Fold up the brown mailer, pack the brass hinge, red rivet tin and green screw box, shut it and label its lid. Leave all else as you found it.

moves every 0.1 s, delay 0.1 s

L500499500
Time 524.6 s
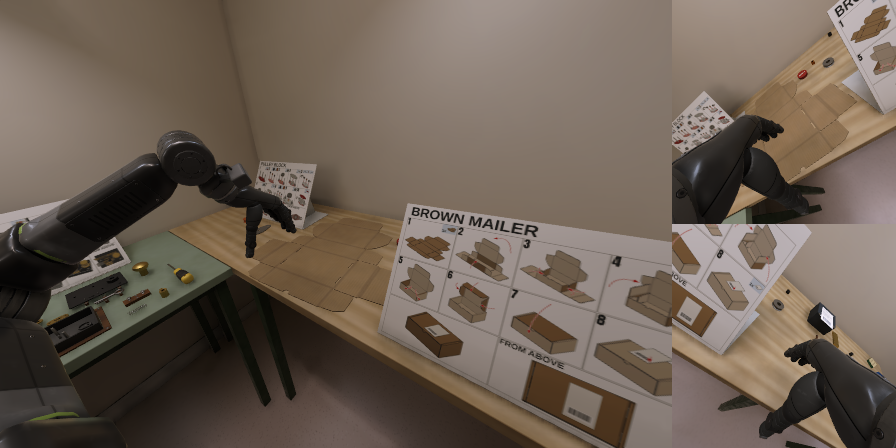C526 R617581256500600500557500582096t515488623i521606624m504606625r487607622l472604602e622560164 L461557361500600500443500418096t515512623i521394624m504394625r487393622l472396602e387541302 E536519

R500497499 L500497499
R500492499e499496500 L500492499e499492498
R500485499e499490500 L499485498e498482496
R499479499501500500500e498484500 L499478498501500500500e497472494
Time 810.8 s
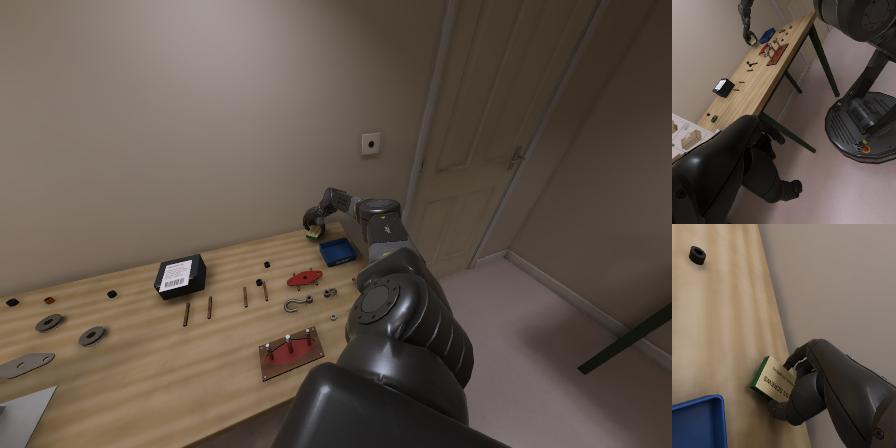C536 R478643446508598519407500536031t515515624i515576625m507545563r490542556l478541551e528576363 L411625177500600499477499403040t515491624i515415625m507457574r490460566l479461559e461601114 E434535

R497439489499498500500
R491445474498494500500
R485453458497491500500
R482459447496488500500
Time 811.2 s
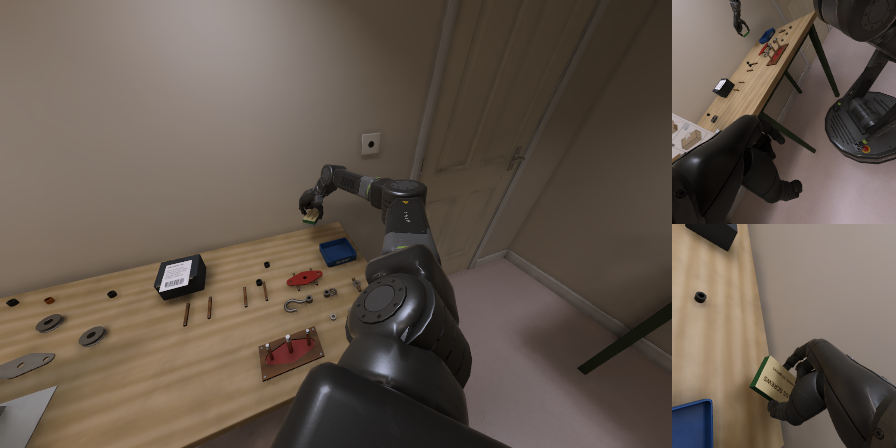C536 R476621439507598519405501531031t515515624i515576625m507545563r490542556l478541551e539563363 L410625177500600499477499403040t515491624i515415625m507457574r490460566l479461559e461601114 E434535

R481462442496487500500
R480463442496486500500
R479463441495486500500
R479463442495487500500
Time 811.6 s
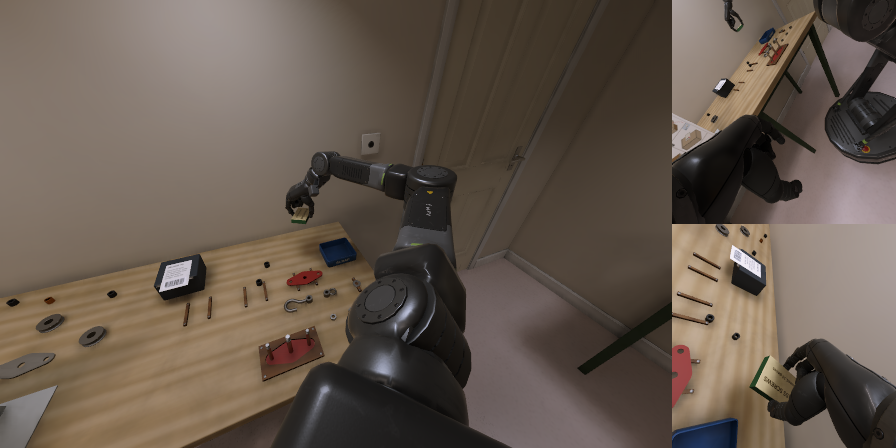C536 R469605417504599515401502514031t515515624i515576625m507545563r490542556l478541551e550554360 L410625177500600499477499403040t515491624i515415625m507457574r490460566l479461559e461601114 E434535

R479463443495487500500
R479462442495486500500e502501500
R479462441495486500500e497504502
R479463442495486501500e492506504
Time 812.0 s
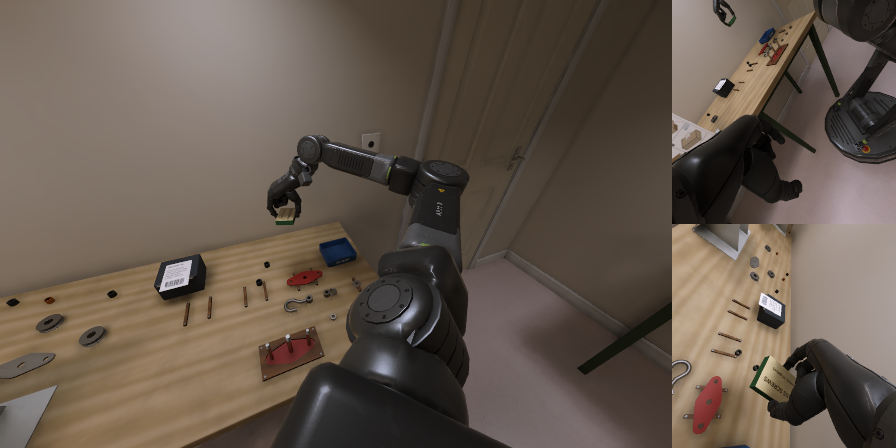C536 R462590393502599510400503496031t515515624i515576625m507545563r490542556l478541551e553551359 L410625177500600499477499403040t515491624i515415625m507457574r490460566l479461559e461601114 E434535

R479463443495487500500
R478463442495487500500
R478462442495486500500
R478463442495486500500
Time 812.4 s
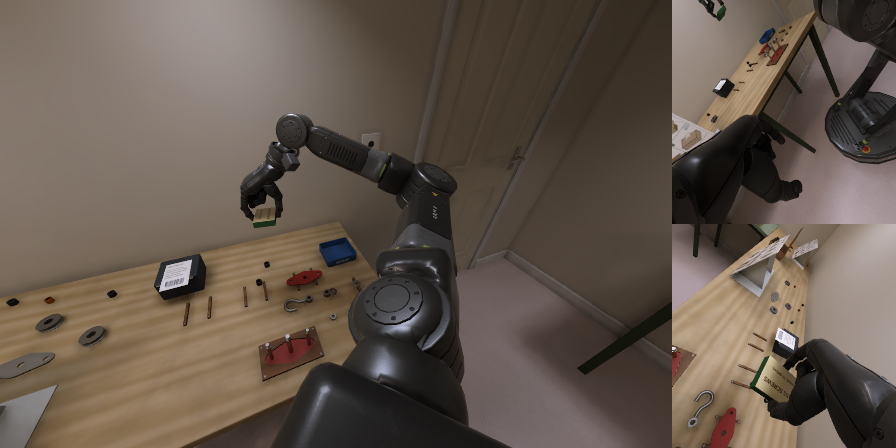C536 R455576370501600505403502478031t515515624i515576625m507545563r490542556l478541551e549554361 L410625177500600499477499403040t515491624i515415625m507457574r490460566l479461559e461601115 E434535

R480466446496487500500e463506511
R487477465497492500500e475500507
Re491498502
hold
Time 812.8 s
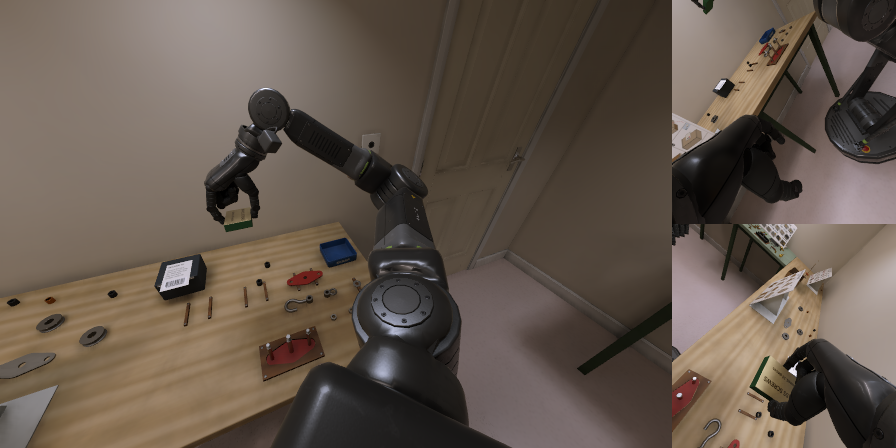C536 R449565352500600501407500464031t515515624i515576625m507545563r490542556l478541551e536557365 L411625177500600499477500403040t515491624i515415625m507457574r490460566l479461559e461601115 E434535

hold
hold
hold
hold
R498500500
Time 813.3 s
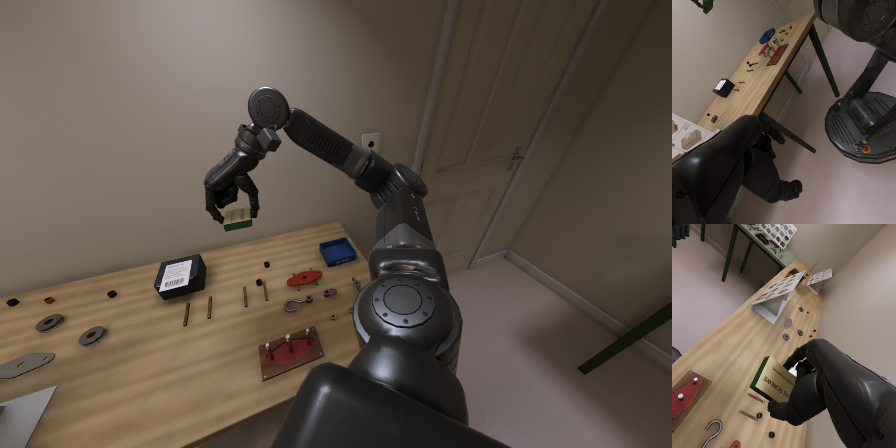C536 R449565352500600500407500464031t515515624i515576625m507545563r490542556l478541551e535556365 L411625177500600499477500403040t515491624i515415625m507457574r490460566l479461559e461601115 E434535

hold
hold
hold
B500501500
B501503499
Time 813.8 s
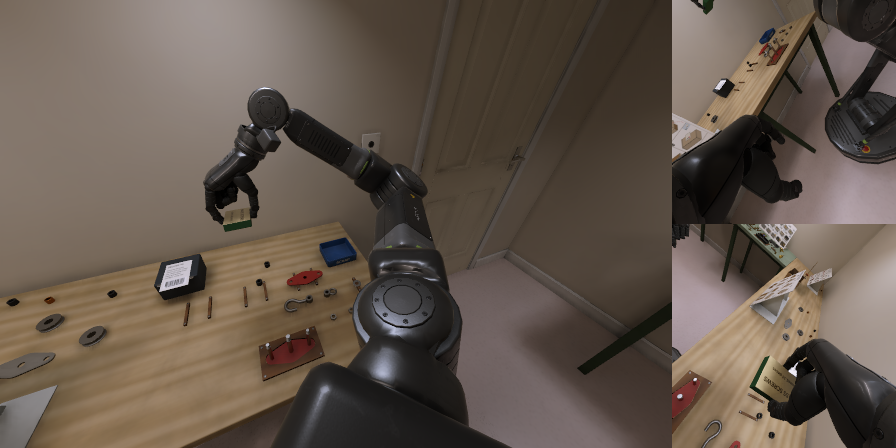C536 R449565352500600500407500464031t515515624i515576625m507545563r490542556l478541551e535556365 L411625177500600499477500403040t515491624i515415625m507457574r490460566l479461559e461601115 E434535

B502507497
B503511495
B504515493
B505519492
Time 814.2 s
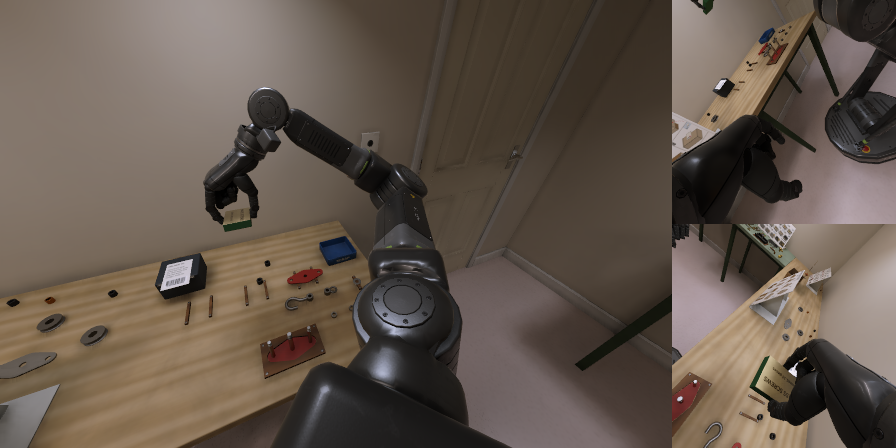C536 R448565352500600500407500464031t515515624i515576625m507545563r490542556l478541551e535556365 L410625177500600499477499403040t515491624i515415625m507457574r490460566l479461559e461601114 E434535

B506523490
B507526489
B508529487
B509533486
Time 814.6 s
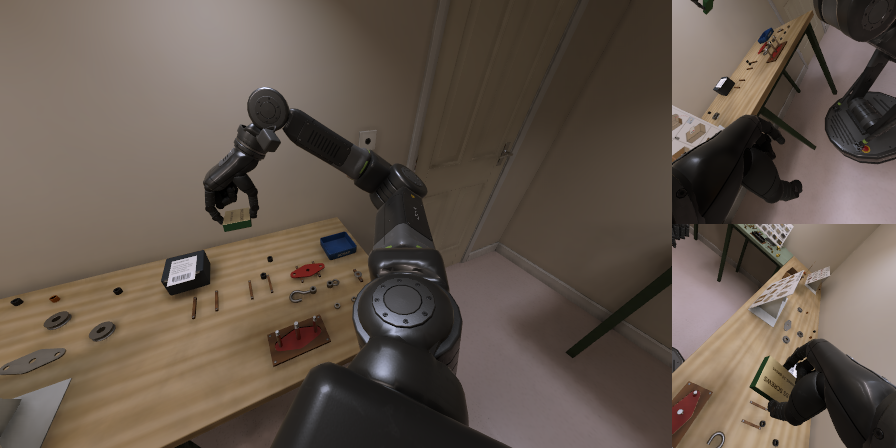C536 R448565352500600500407500464031t515515624i515576625m507545563r490542556l478541551e535556366 L410625177500600499477499403040t515491624i515415625m507457574r490460566l479461559e462601115 E434535

B510537484
B511540483
B512543482
B513545480
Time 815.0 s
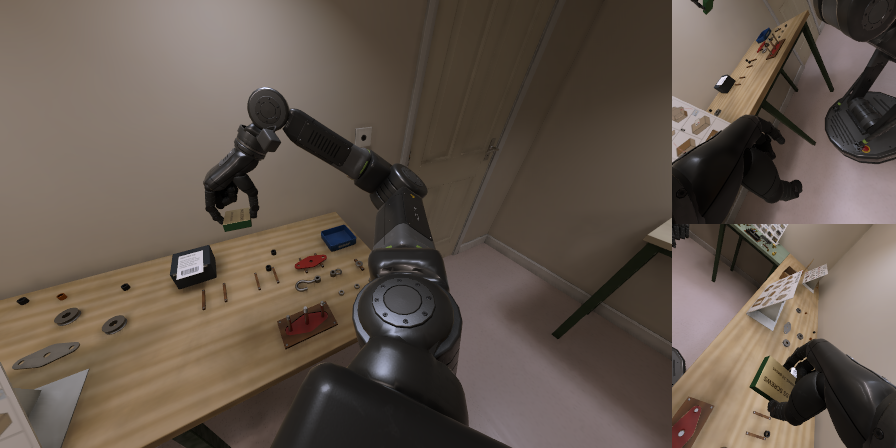C536 R448565352500600500407500464031t515515624i515576625m507545563r490542556l478541551e536556366 L410625177500600499477499403040t515491624i515415625m507457574r490460566l479461559e463601116 E434535

B514549479
B514551478
R498500499 B515554477
B516557475
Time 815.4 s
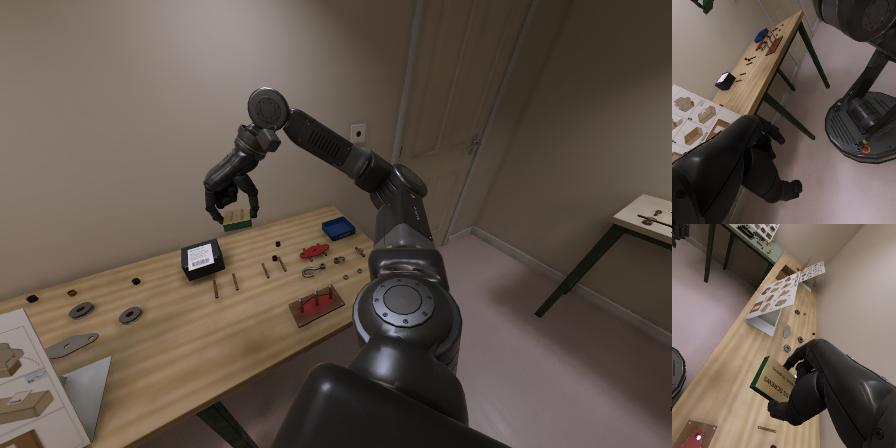C536 R448565352500600500407500464031t515515624i515576625m507545563r490542556l478541551e536556367 L410625177500600499477499403040t515491624i515415625m507457574r490460566l479461559e464601116 E434535

B517559474
B518562473
B518564472
B518566472
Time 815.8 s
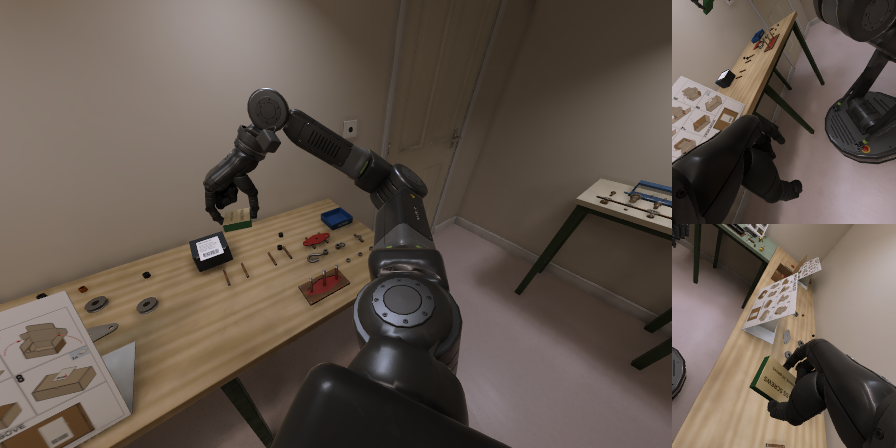C536 R448565352500600500407500464031t515515624i515576625m507545563r490542556l478541551e536556368 L410625177500600499477499403040t515491624i515415625m507457574r490460566l479461559e464601117 E434535

B519567471
B520569470
B521570469
B521571469
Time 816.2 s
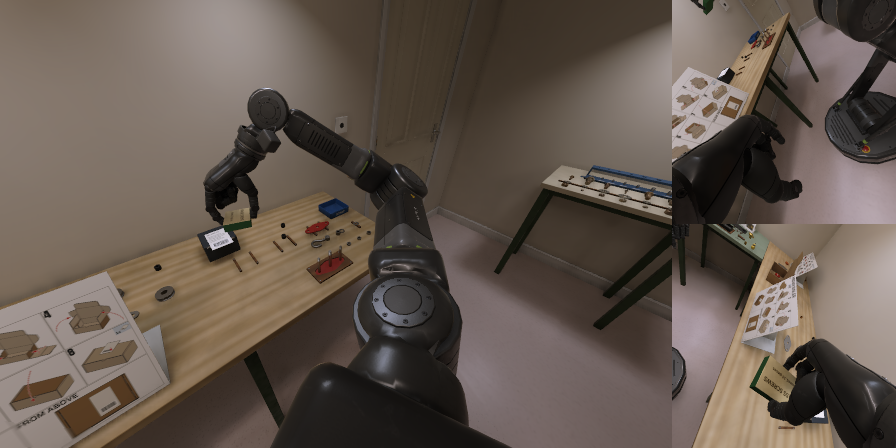C536 R448565352500600500407500464031t515515624i515576625m507545563r490542556l478541551e536556368 L410625177500600499477499403040t515491624i515415625m507457574r490460566l479461559e464601117 E434535

B521572469
B521573469
B521574468
B521575468
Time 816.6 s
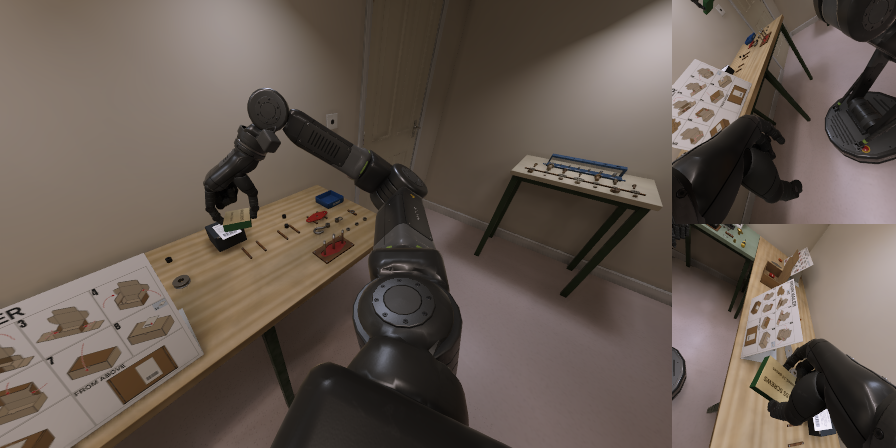C536 R448565352500600500407500464031t515515624i515576625m507545563r490542556l478541551e536556368 L410625177500600499477499403040t515491624i515415625m507457574r490460566l479461559e465601117 E434535

B521573468
B522574468
B522573468
B521573468
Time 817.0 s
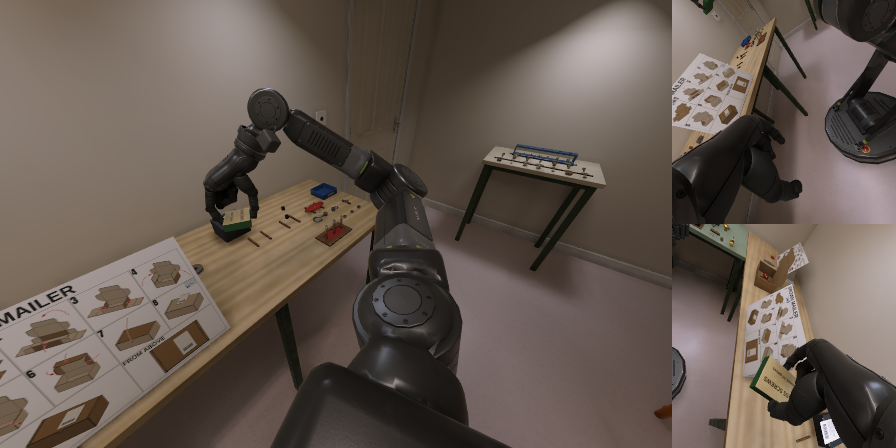C536 R448565352500600500407500464031t515515624i515576625m507545563r490542556l478541551e536557369 L410625178500600499477500403040t515491624i515415625m507457574r490460566l479461559e465601118 E434535

B520571469
B521572469
B520570470
B520570470
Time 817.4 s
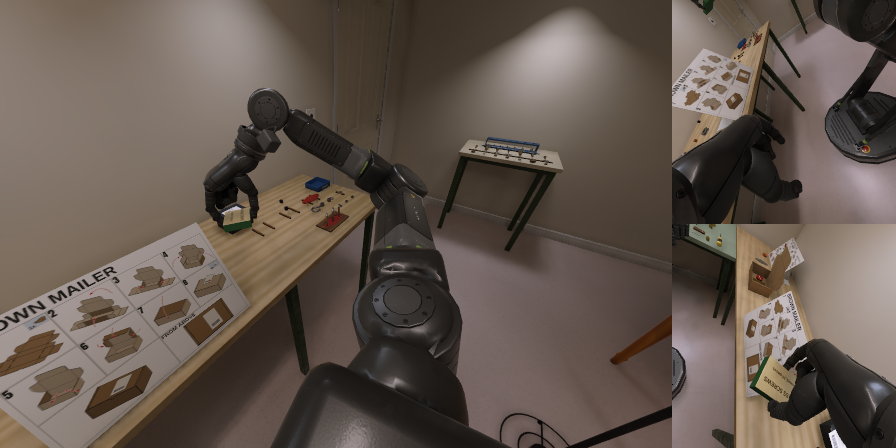C536 R448565352500600500407500464031t515515624i515576625m507545563r490542556l478541551e536557369 L410625178500600500477500403040t515491624i515415625m507457574r490460566l479461559e464601118 E434535

B520569470
B519566471
B518564472
B518563473
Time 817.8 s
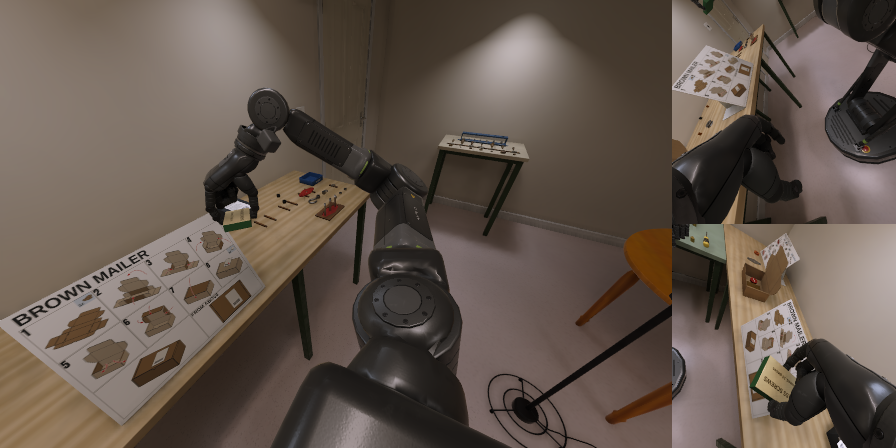C536 R449565352500600500407500464031t515515624i515576625m507545563r490542556l478541551e536557365 L411625178500600500477500403040t515491624i515415625m507457574r490460566l479461559e461601115 E434535

B517561474
B516558475
B516556476
B515553477
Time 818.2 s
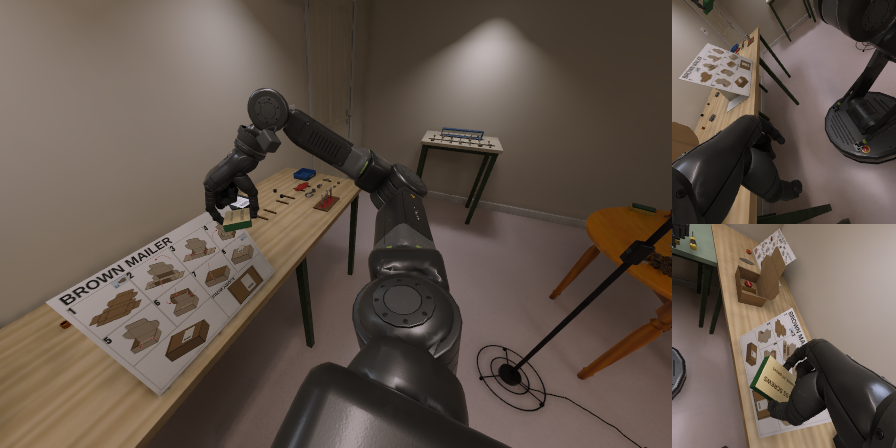C536 R449565352500600500407500464031t515515624i515576625m507545563r490542556l478541551e536557368 L411625178500600500477500403040t515491624i515415625m507457574r490460566l479461559e464601117 E434535

B514550478
B513548479
B513544481
B512541482
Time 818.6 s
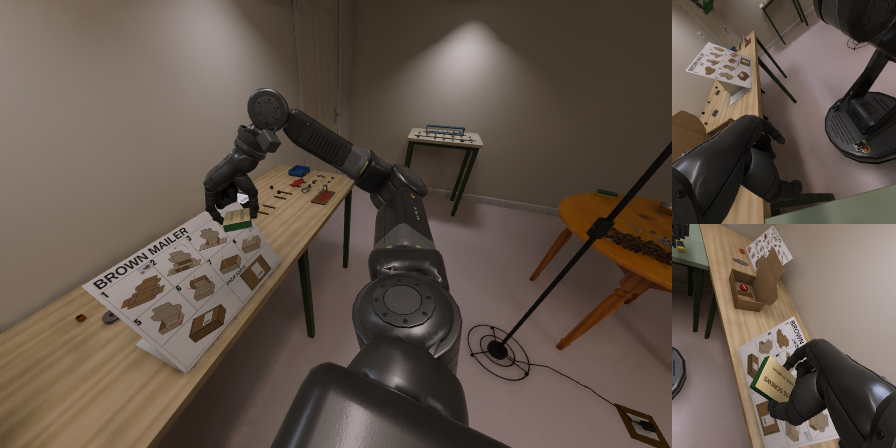C536 R449565352500600500407500464031t515515624i515576625m507545563r490542556l478541551e536557365 L411625178500600500477500403040t515491624i515415625m507457574r490460566l479461559e461601115 E434535

B511538484
B509535485
B508532487
B507528488
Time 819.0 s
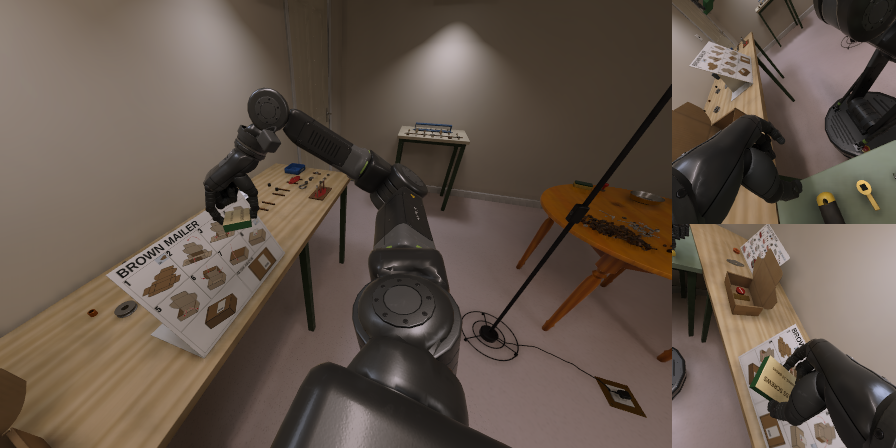C536 R449565352500600500407500464031t515515624i515576625m507545563r490542556l478541551e536557367 L411625178501600500477500403040t515491624i515415625m507457574r490460566l479461559e463601116 E434535

B507524490
B506520491
B505517492
B503513494
